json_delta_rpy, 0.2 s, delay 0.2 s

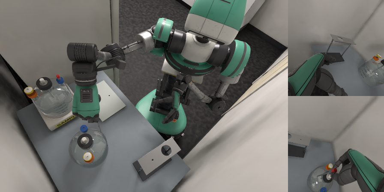R 623 -320 370, 0 -1 -100, 92 39 0, 3, tips 15 33 124, 16 56 125, 6 45 63, -10 43 56, -22 42 51. L 410 -92 151, 53 -70 -48, -76 -64 9, 96, tips 15 12 123, 21 -106 124, 4 -106 125, -13 -107 122, -28 -104 102. Base. Camera 810 -165 893, -53 -3 -85, -27 95 13

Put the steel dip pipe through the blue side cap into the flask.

{"right": {"position": {"x": -0.3, "y": -17.5, "z": -2.9}, "rotation": {"roll": 0.0, "pitch": 0.1, "yaw": 1.3}, "grip": 0.00}}
